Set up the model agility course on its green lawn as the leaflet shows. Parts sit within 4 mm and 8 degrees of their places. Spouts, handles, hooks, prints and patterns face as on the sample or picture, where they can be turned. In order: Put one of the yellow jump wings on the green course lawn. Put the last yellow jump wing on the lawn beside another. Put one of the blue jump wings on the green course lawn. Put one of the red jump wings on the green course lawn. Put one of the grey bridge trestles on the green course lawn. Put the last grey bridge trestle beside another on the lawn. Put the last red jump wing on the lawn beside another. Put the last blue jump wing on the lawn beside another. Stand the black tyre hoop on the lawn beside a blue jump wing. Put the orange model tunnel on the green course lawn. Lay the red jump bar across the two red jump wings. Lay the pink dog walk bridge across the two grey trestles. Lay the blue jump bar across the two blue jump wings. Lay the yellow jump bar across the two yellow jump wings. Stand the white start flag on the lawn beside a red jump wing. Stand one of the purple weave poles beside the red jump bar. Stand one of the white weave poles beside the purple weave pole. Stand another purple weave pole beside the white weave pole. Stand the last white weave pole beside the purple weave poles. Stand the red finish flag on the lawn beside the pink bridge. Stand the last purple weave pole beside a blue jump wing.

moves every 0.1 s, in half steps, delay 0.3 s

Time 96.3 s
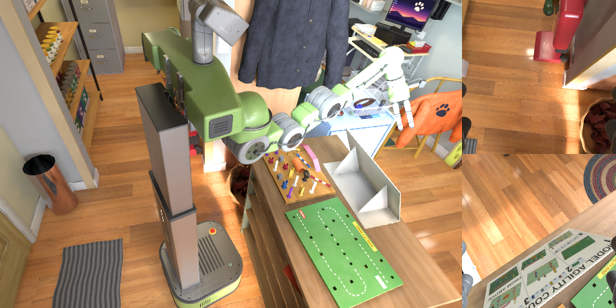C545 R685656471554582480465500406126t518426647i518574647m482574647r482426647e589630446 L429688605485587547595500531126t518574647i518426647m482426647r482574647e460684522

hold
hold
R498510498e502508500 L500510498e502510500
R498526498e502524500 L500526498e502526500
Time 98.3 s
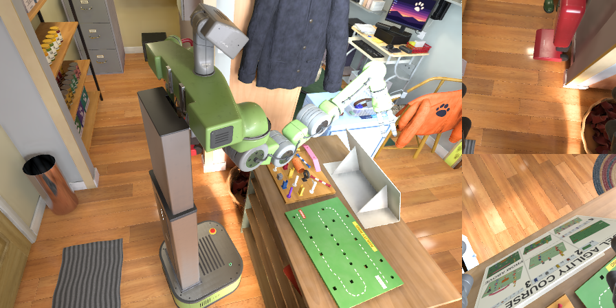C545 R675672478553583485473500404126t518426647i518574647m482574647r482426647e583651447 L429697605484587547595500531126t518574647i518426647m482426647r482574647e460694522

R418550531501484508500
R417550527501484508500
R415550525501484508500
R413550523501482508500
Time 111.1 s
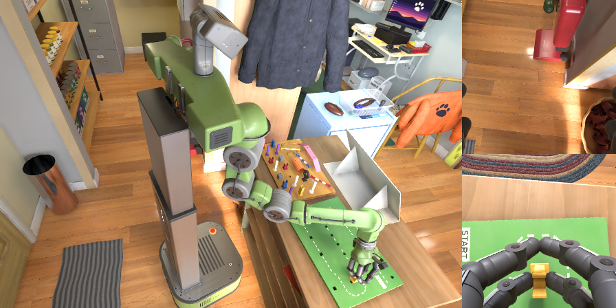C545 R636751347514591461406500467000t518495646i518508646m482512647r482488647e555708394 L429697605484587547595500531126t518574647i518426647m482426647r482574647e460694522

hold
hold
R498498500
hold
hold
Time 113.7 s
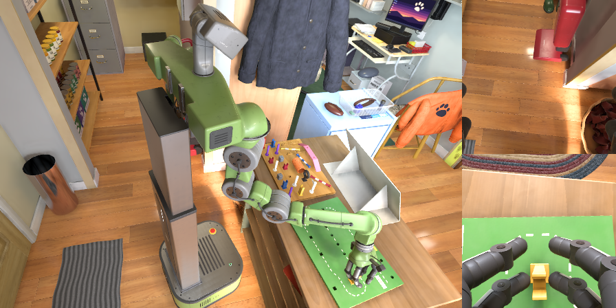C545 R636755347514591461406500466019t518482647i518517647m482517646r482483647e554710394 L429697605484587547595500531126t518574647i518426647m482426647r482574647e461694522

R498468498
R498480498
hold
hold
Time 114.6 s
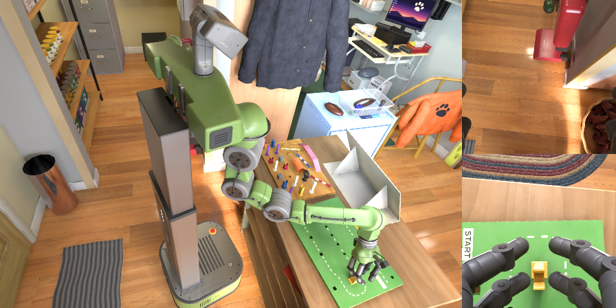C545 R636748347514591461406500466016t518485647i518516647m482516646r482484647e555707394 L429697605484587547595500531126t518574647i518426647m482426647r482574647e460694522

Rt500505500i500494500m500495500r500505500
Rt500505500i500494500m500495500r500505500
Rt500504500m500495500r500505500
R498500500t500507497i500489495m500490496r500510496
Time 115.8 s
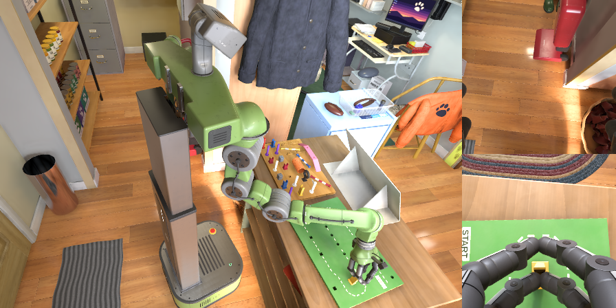C545 R636751348515591461406500465000t518494647i518506647m482506646r482495646e555708394 L429697605485587547595500531126t518574647i518426647m482426647r482574647e461694522

R499518496m500496499
R499504496t500503498m500497499r500502499
R498482498
R497452504i500495497
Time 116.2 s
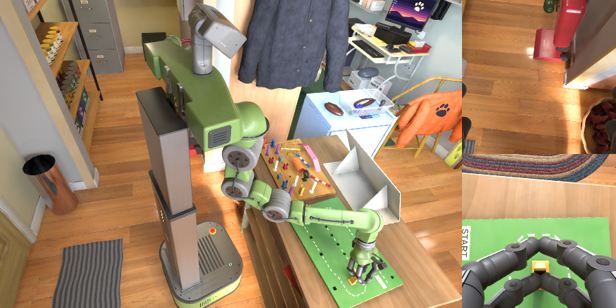C545 R636752348515591461406501465000t518494647i518506647m482507645r482495645e555708394 L429697605485587547595500531126t518574647i518426647m482426647r482574647e461694522

R493430517m500497499r500502499
R482438552t500499499i500500499m500501500r500498500
R473458583498502500500t500491500i500508500m500509501r500490501
R467482602t500486500i500514500m500514501r500486501
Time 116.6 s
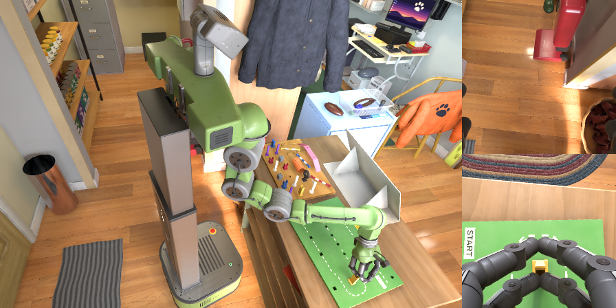C545 R636745348514591461406500466000t518494646i518506647m482507645r482494645e555707394 L430697605484587547595500531126t518574647i518426647m482426647r482574647e461694522

R467498606500504500500
R466508608
R467510606t500499500i500502500m500502500r500498500
R467510606502502502500
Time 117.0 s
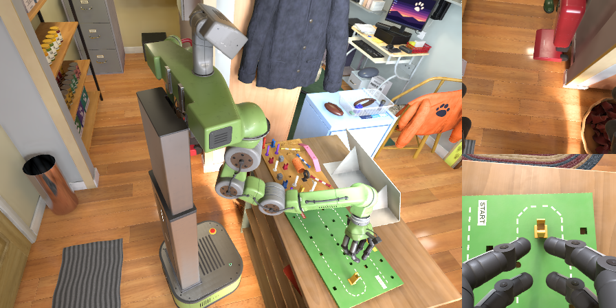C545 R631738365515590460406500466016t518483646i518515646m482516646r482484646e550706399 L429697605484587547595500531126t518574647i518426647m482426647r482574647e461694522

R469508606t500501500m500499500r500501500
R466510608502504500500
R466510608
R466510608m500499500
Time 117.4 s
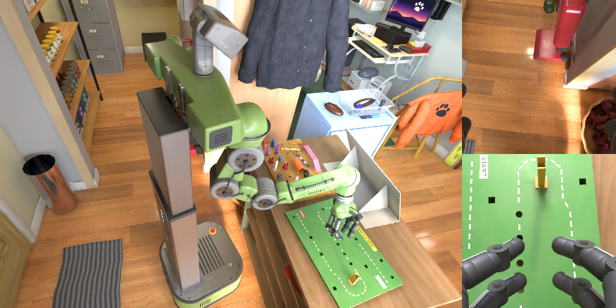C545 R624740388514590460405500468024t518480646i518520646m482520646r482480646e543707406 L429697605484587547595500531126t518574647i518426647m482426647r482574647e461694522

R468508608502502502500t500501500i500499500r500501500
R467510606
R467508606502502500500
R469508606502502500500
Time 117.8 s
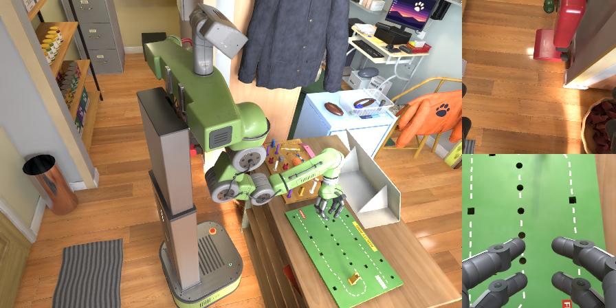C545 R617741411514590459405501469023t518481646i518520646m482519646r482481646e539707411 L429697605484587547595500531126t518574647i518426647m482426647r482574647e461694522

R469508606
R467508606500502500500
R468510600502504500500
R478522573
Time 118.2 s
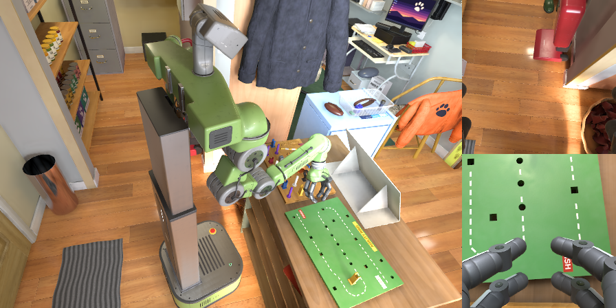C545 R610743433513590459404500471021t518481646i518519646m482519646r482481646e539705417 L429697605484587547595500531126t518574647i518426647m482426647r482574647e461694522

R487534541
R494526515
Re498464500
Re498458498
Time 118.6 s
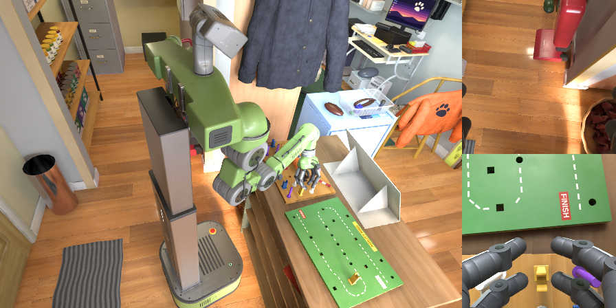C545 R605747452512590459404500473021t518481646i518519646m482519646r482481646e542703425 L429697605484587547595500531126t518574647i518426647m482426647r482574647e461694522

R499498496500500500500
hold
hold
R501514496500498500500
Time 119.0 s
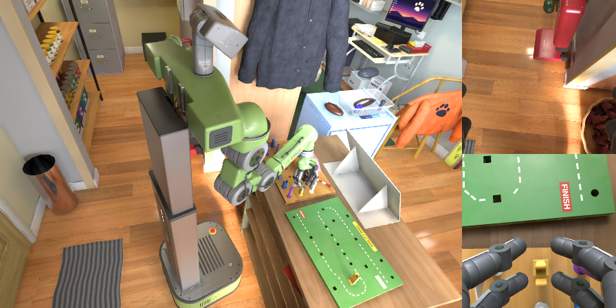C545 R604749453512591460404500472021t518481646i518519646m482519646r482481646e542705426 L429697605484587547595500531126t518574647i518426647m482426647r482574647e460694522

R499528494502496500500e495514493
R499534492e495512493
R499532496e496512497
R498520498e500510500
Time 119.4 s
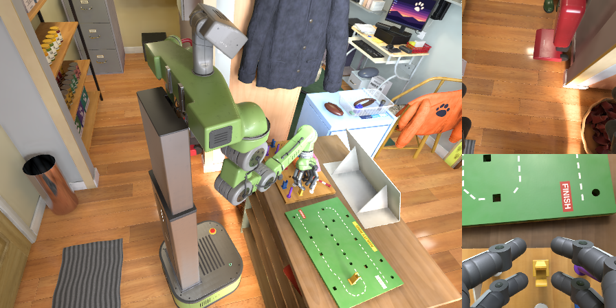C545 R605751453512590459404500472021t518481646i518519646m482519646r482481646e542706426 L429697605484587547595500531126t518574647i518426647m482426647r482574647e460694522

R498506498e500506500
R498498498500500500500e500500500
Rt500502500i500498500m500498500r500502500e500500500
Rt500504500i500496500m500496500r500504500
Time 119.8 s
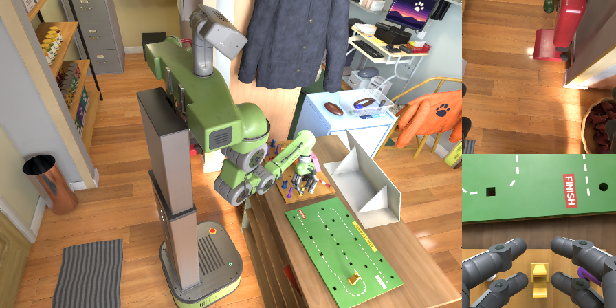C545 R604757453512591460404500471021t518481646i518519646m482519646r482481646e541708425 L429697605484587547595500531126t518574647i518426647m482426647r482574647e460694522

Ri500496500r500505500
Rt500504500i500496500m500496500r500505500
Rt500504500i500496500m500496500r500505500
Rt500504500i500496500m500496500r500505500
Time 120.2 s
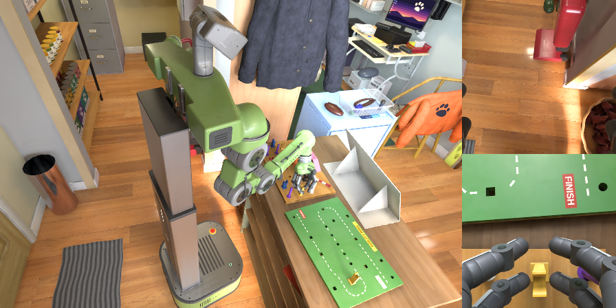C545 R604756453512591460404500471016t518484646i518516646m482517646r482484646e541709425 L429697605484587547595500531126t518574647i518426647m482426647r482574647e460694522

Rt500504500i500496500m500496500r500505500
Rt500504500i500495500m500501500r500499500
Rt500504500i500495500r500499499
Rt500504500i500495500
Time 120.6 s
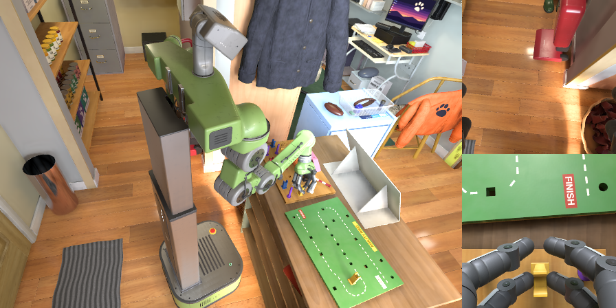C545 R604756453512591460404500471007t518489646i518512646m482514647r482488647e541709425 L429697605484587547595500531126t518574647i518426647m482426647r482574647e460694522

Rt500500501i500499499m500498499r500502499
Rt500506497i500490495m500487496r500513496
Rt500515491i500477487m500475488r500526488
Rt500518490i500474485m500472486r500528485
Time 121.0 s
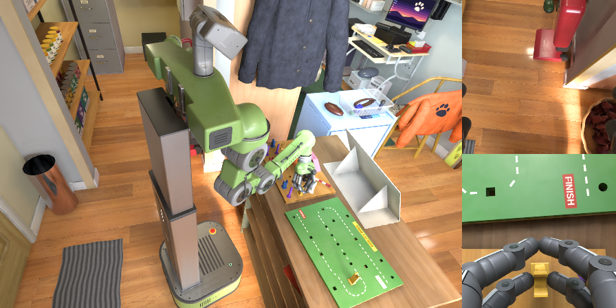C545 R604756453512591460404500471000t518493647i518507647m482515647r482487646e541709425 L429697605484587547595500531126t518574647i518426647m482426647r482574647e460694522

Rt500510495i500484492m500482492r500518492
Rt500502499i500495498m500492497r500508497
Rt500499500i500499500m500495499r500505499
R500496498t500500499i500499499r500505498
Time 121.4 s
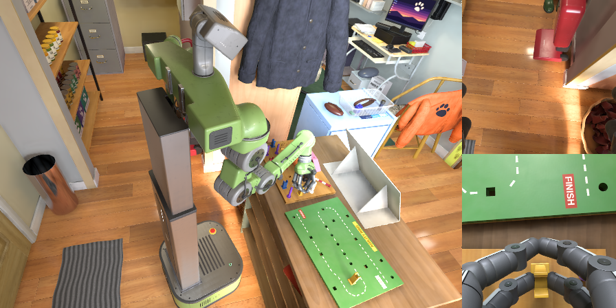C545 R604756453512591460404500471000t518494646i518505645m482512646r482490646e541709425 L429697605484587547595500531126t518574647i518426647m482426647r482574647e460694522

R500480498m500494498
R504464490
R516460466
R531468436
R542480414
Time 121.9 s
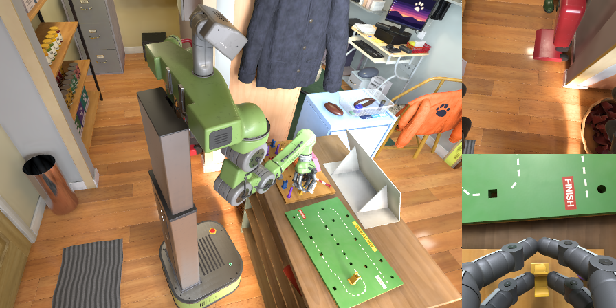C545 R605754453512591460404500471000t518492646i518506645m482513647r482489647e541708425 L429697605484587547595500531126t518574647i518426647m482426647r482574647e460694522

R548492402500498500500
R549498398
R543498397t500502500
R537496397498498498500i500497500
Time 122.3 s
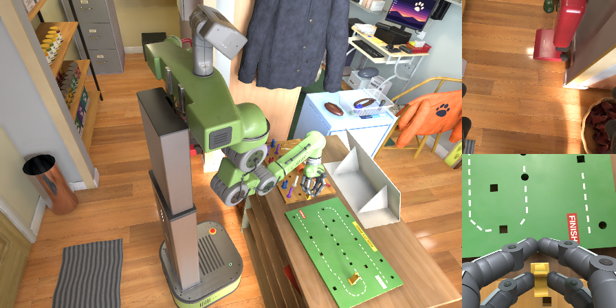C545 R612748439512591460404500471000t518493645i518506645m482513647r482489647e542705421 L429697605484587547595500531126t518574647i518426647m482426647r482574647e460694522

R533496394i500497499
R526496391t500502499
R520498390498498500500t500503499
R516498389i500497499
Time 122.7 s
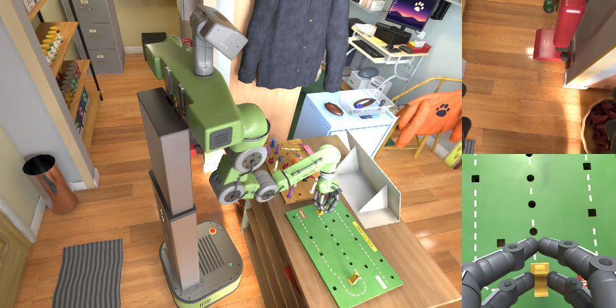C545 R621748418513591460405500469000t518493646i518506646m482513647r482489647e543707415 L429697605484587547595500531126t518574647i518426647m482426647r482574647e460694522

R512496388
R504496389500498500500
R498496388
R491496389
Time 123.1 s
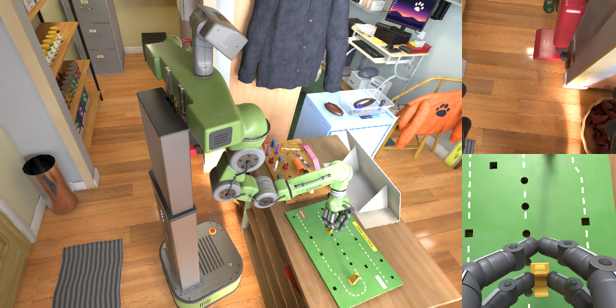C545 R625747395513591460405500469000t518493646i518506646m482513647r482489647e543709409 L429697605484587547595500531126t518574647i518426647m482426647r482574647e460694522

R485498388
R479498391498498498500
R475496391
R473498392498498500500
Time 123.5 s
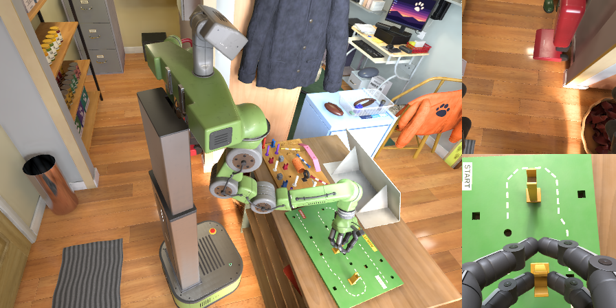C545 R625747372513591461405500468000t518493646i518506646m482513647r482489647e543709403 L429697605484587547595500531126t518574647i518426647m482426647r482574647e460694522

R472500398
R477516426
R487528455
R495522481
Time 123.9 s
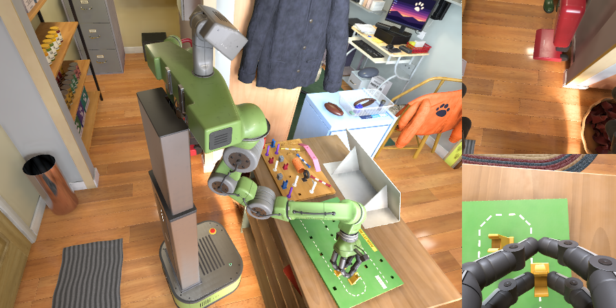C545 R620747349514591461406500466000t518493646i518506646m482513647r482489647e541710398 L429697605484587547595500531126t518574647i518426647m482426647r482574647e460694522

R499508496
hold
hold
hold
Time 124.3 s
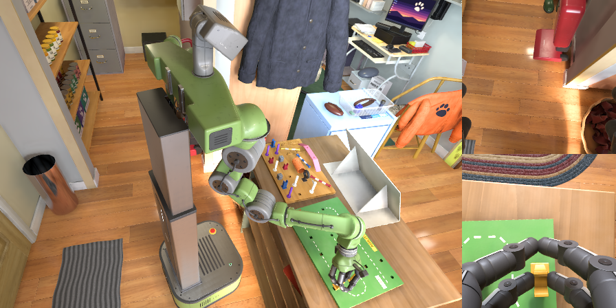C545 R618751341514591460406500466000t518493646i518506646m482513647r482489647e540712395 L429697605484587547595500531126t518574647i518426647m482426647r482574647e460694522

R498508498500500502500
R500516498
R500522498500502502500
R500520500
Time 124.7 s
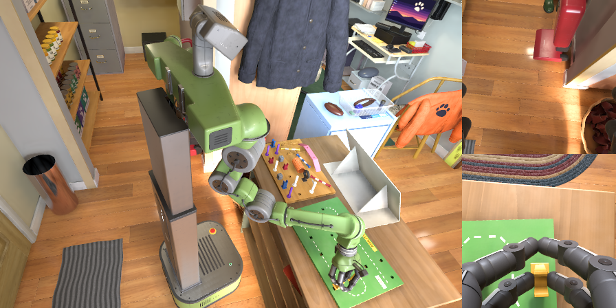C545 R617751341514591460406500466000t518493646i518506646m482513647r482489647e540712396 L429697605484587547595500531126t518574647i518426647m482426647r482574647e460694522

R498512500
hold
hold
hold
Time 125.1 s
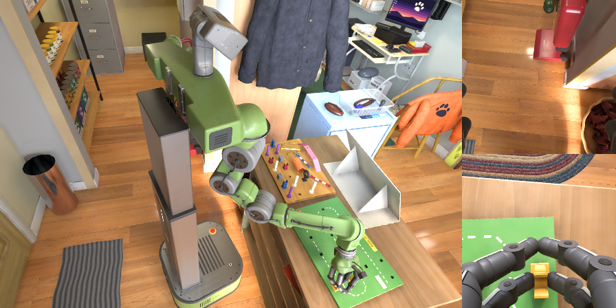C545 R618755341512591460406498467000t518493646i518506646m482513647r482489647e540713396 L429697605484587547595500531126t518574647i518426647m482426647r482574647e460694522

Rt500501499i500498499m500495498r500505498
Rt500497500i500503500m500499499r500500499
Rt500492501i500509501m500503500r500495500
Rt500491501i500510501m500504500r500494500
R500500498r500495500
Ri500504500
